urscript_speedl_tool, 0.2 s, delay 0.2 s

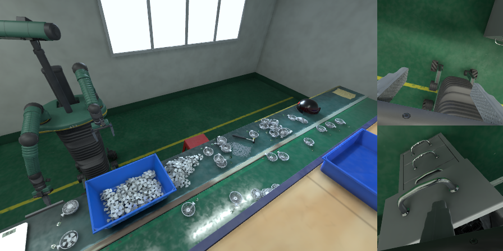R -1005 1326 589, 28 84 -46, 93 -13 33, 0. L -608 927 939, 0 100 0, -85 0 -53, 110. Base. Camera 1432, 2 64 77, 100 -4 0

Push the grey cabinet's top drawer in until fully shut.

speedl(in_tool([-0.094, 0.020, 0.076, -0.04, -0.19, -0.01]), a=5) # right
rq_move(255) # right
speedl(in_tool([0.000, 0.000, 0.000, 0.00, 0.00, 0.00]), a=5) # left
rq_move(0) # left
set_base([0.000, 0.000, 0.00])
